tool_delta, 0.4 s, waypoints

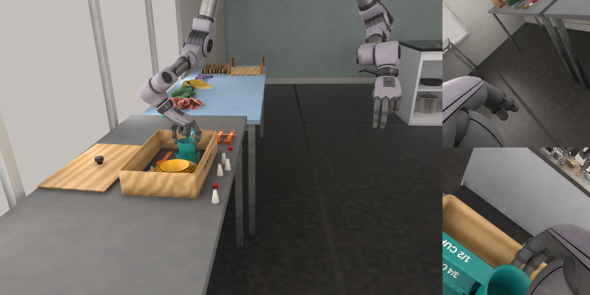R -151 467 1207, 1 100 2, 99 -1 -15, 61, tips 15 9 124, 24 85 125, 5 85 125, -12 43 56, -28 40 52. L 499 362 1069, 0 100 0, 31 0 95, 96, tips 15 10 123, 26 -104 125, 5 -104 125, -11 -40 66, -27 -38 59. Base. Camera 573, -1 38 92, 100 4 0

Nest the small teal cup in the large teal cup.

R499501526500500500485t501508500i500496500m500496499r500500500l500500500 L500500500t500500500i500500500m500501500r500500500l500500500 B500500500
